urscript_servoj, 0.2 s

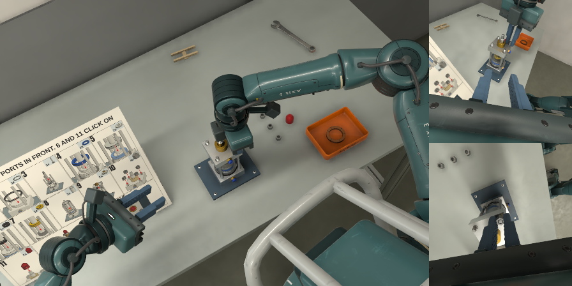R joints 111 18 -105 89 -70 83 166, 466 -36 155, 1 0 -100, -99 14 -1, 12. L joints 89 81 -81 122 -49 44 -43, 417 180 229, 31 -83 -47, -94 -35 -1, 30. Torso joints 336. Base. Camera 43 138 1019, 46 -14 -88, -47 -88 -11
servoj([1.9348, 0.3093, -1.8260, 1.5528, -1.2235, 1.4411, 2.8920]) # right
rq_move(227) # right
servoj([1.5489, 1.4210, -1.4213, 2.1340, -0.8572, 0.7708, -0.7552]) # left
rq_move(185) # left
set_torso([0.336])
set_base([0.000, 0.000, 0.0000])

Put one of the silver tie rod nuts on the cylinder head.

servoj([1.9338, 0.3077, -1.8253, 1.5489, -1.2226, 1.4403, 2.8917]) # right
rq_move(255) # right
servoj([1.5484, 1.4209, -1.4214, 2.1329, -0.8563, 0.7709, -0.7566]) # left
set_base([0.000, 0.000, 0.0002])
